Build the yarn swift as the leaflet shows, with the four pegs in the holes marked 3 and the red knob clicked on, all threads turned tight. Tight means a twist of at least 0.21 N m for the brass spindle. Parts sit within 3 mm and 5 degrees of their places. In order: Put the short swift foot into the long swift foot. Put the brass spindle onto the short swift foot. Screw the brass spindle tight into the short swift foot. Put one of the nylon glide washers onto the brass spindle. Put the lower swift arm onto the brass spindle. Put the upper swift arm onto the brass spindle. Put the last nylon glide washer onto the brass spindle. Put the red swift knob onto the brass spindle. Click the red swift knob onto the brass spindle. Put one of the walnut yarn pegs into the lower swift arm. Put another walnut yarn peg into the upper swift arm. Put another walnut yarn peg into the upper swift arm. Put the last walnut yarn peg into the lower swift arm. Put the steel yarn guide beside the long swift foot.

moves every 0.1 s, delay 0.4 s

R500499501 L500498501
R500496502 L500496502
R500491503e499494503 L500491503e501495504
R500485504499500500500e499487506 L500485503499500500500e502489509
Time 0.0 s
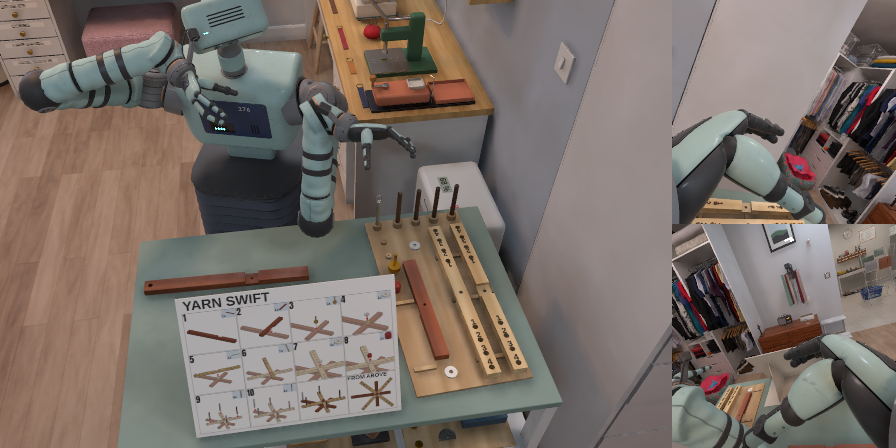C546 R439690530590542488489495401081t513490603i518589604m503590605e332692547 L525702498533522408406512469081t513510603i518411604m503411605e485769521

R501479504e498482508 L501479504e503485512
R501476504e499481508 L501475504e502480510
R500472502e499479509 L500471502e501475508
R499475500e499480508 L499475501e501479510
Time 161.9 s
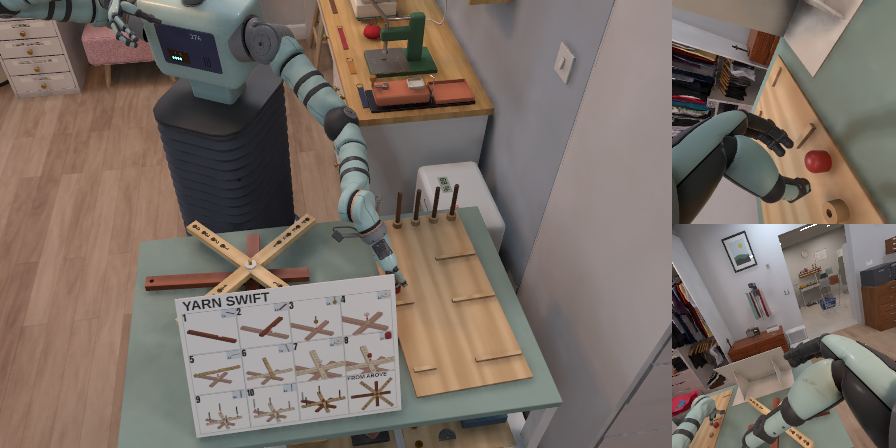C546 R390671575585542469468496405081t513490603i518589604m503590605e289674622 L531781485537591516461499592037t513485605i520436606m505436605e500735573

L500504502
L499501501t500495500i500506500m500505500
Lt500496500i500506500m500505500
Lt500496500i500506500m500505500
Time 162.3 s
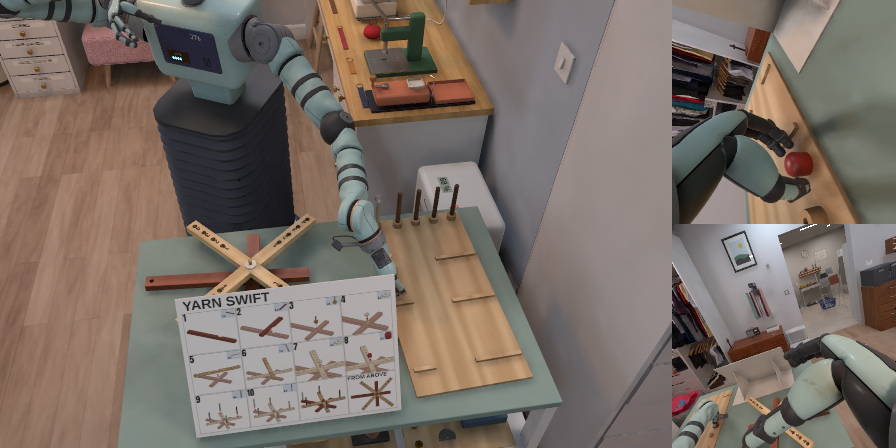C546 R390671575585542469468496405081t513490603i518589604m503590605e289674622 L531788485537591516461499592035t513484605i520437606m505437605e498737572

Lt500496500i500506500m500505500
Lt500499500i500502500m500501500
Lt501491498i499504499m500503499
Lt501484495i498507497m500506497
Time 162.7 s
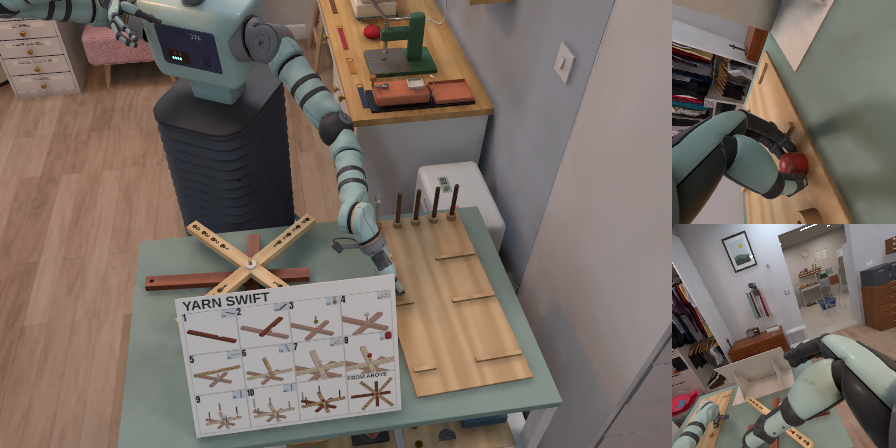C546 R390671575585542469468496405081t513490603i518589604m503590605e289674622 L531790484537591516461500592023t513479605i520445606m505443605e497738572

Lt502480493i498509496m500508496
L499496502
L499492502t502481494i499511497m499510497
L499488502
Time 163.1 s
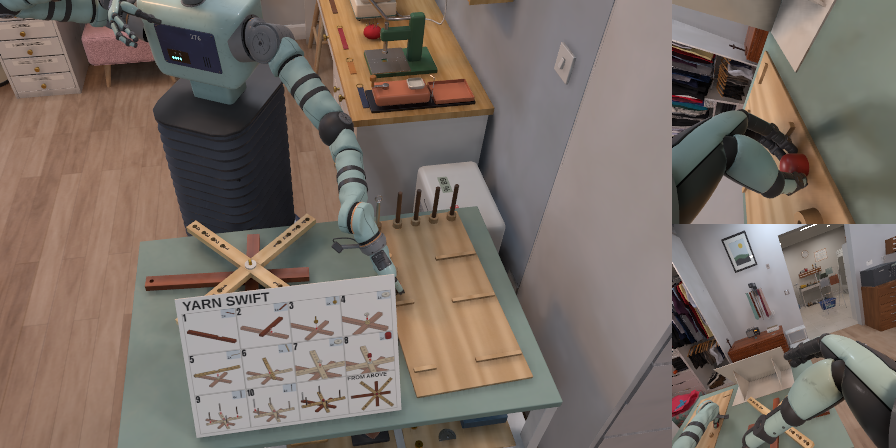C546 R390671575585542469468496405081t513490603i518589604m503590605e289674622 L531789484537591516461500592020t513479605i520447606m505445605e497738572

L499485502
L500483502
L500484501
L499490502
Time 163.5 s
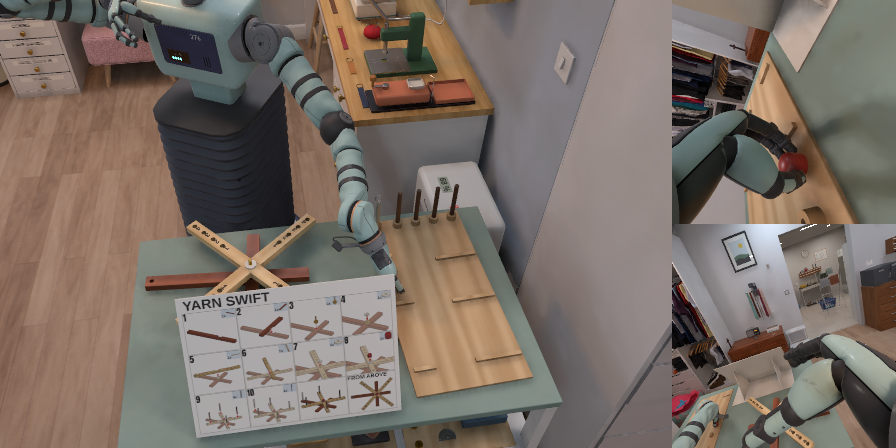C546 R390671575585542469468496405081t513490603i518589604m503590605e289674622 L531788484537591516461500592018t513477604i521447605m505445605e498737572

hold
hold
L500498501
hold
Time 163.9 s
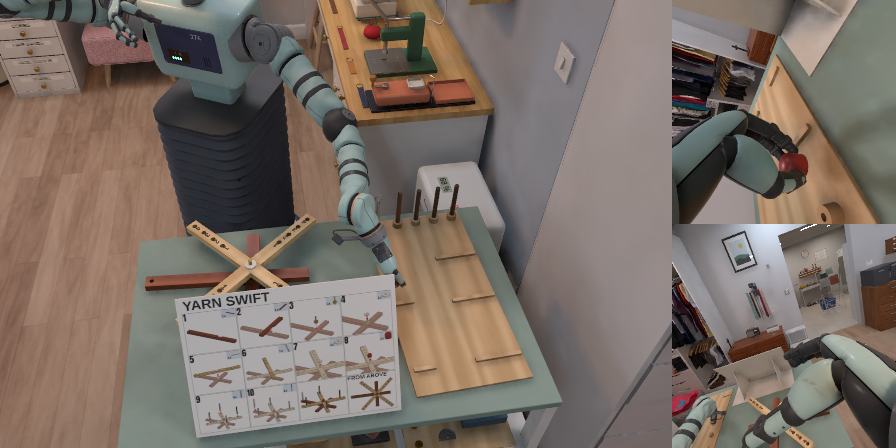C546 R390671575585542469468496405081t513490603i518589604m503590605e289674622 L531782484537591516461500592018t513477604i521448606m505445606e499736573

hold
L491489503
L482481503499501500500
L470476504499504500500e507499506
L460474505499508501500e508499506
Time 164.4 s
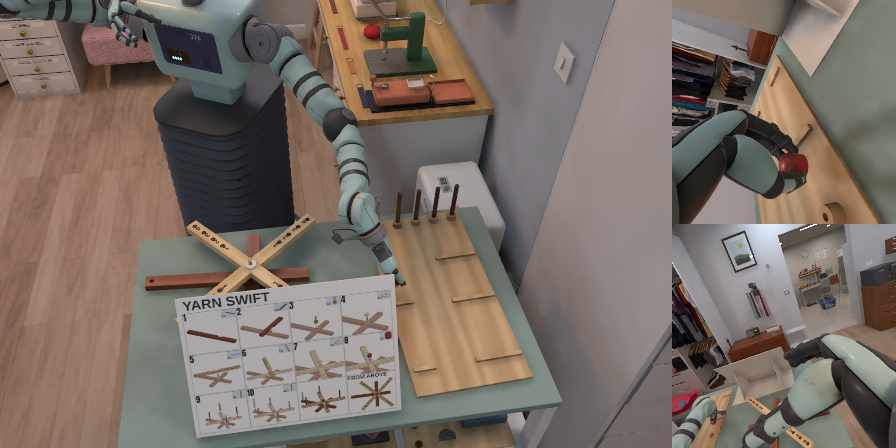C546 R390671575585542469468496405081t513490603i518589604m503590605e289674622 L531782484537591516461500592018t513477604i521448606m505445606e499736573

L453474506500510501500
L449477507500511502500
L447481507499512502500
L446486508499512502500
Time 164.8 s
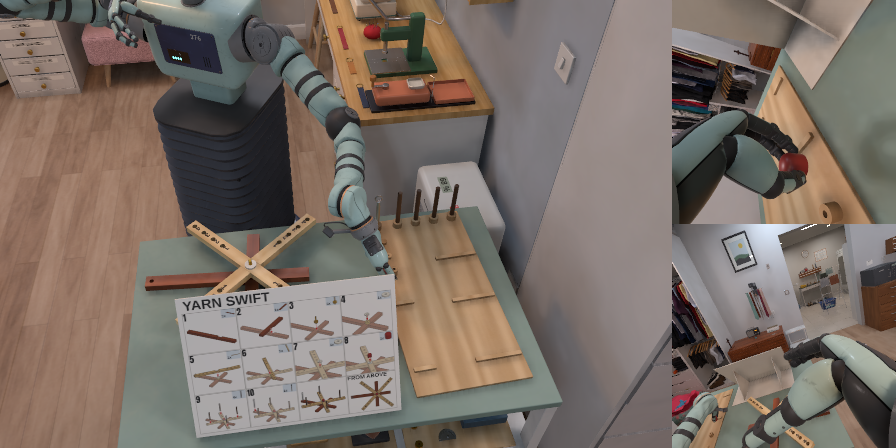C546 R390671575585542469468496405081t513490603i518589604m503590605e289674623 L524776485538592514464501593018t513477604i521448606m505445606e502736575

L445491509500512502500
L444495509500513502500t501481494m500510495
L444499509499512502500
L444501510499512503500
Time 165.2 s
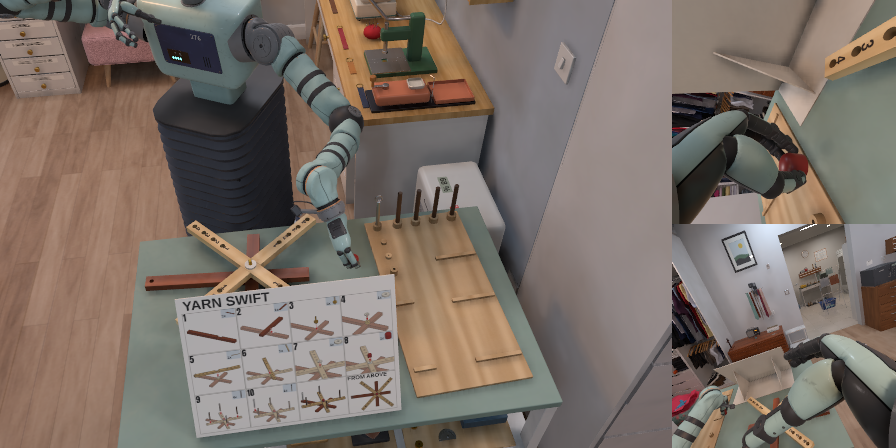C546 R389671575585542469468496405081t513490603i518589604m503590605e289674622 L503767487538592506480502598018t513477604i521448606m505445606e503737577

L444502510499512502500
L445503509499511502500
L448504509500507501500
L453505508
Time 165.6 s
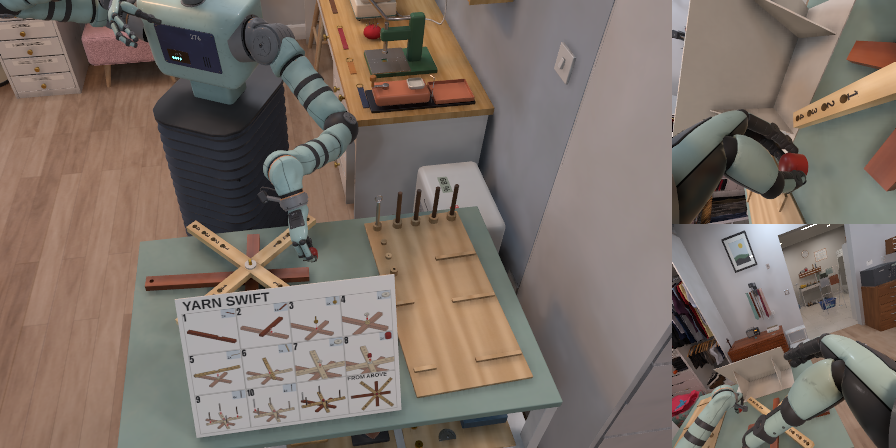C546 R390671575585542469468496405081t513490603i518589604m503590605e289674622 L479765490536593498498503600018t513477604i521448606m505446605e499742576

L464506506e479507492
L476507505500500501500
L488504503
hold
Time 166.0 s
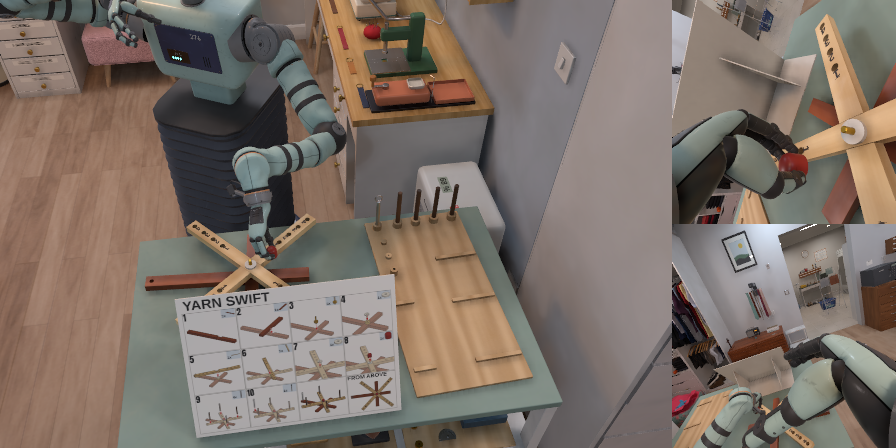C546 R390671575585542469468496405081t513490603i518589604m503590605e289674622 L455767493534594492512504599018t513477604i521448606m505445605e491747573

hold
hold
hold
L500500501500500501500
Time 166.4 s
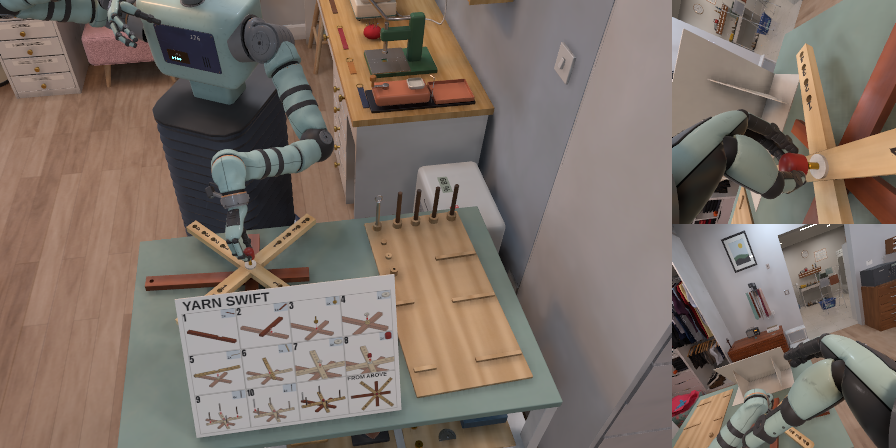C546 R389671575585542469468496405081t513490603i518589604m503590605e289674622 L444770495533594492513504599018t513477604i521448606m505446605e484749571

L501502501500500502500
L502502500501500503500
L501502500501500503500
L501502501
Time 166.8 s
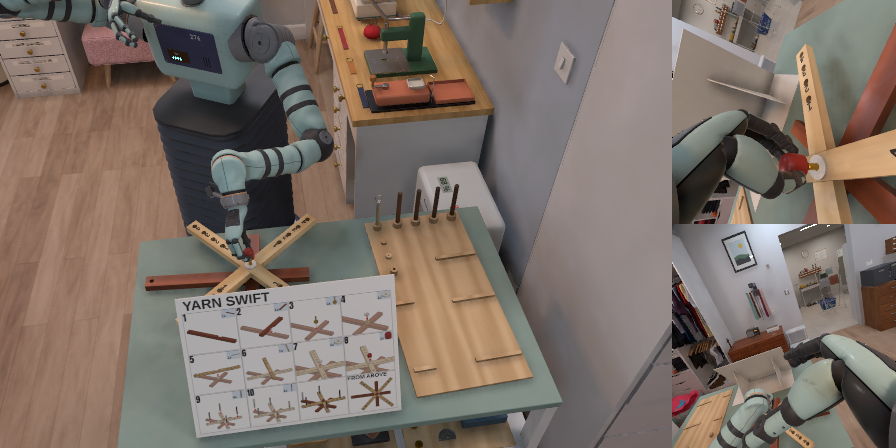C546 R389671575585542469468496405081t513490603i518589604m503590605e289674622 L444771495533594492513504599018t513477604i521448606m505446605e484749571

L500502501
L499502501
L499502501i497510496
L500503501
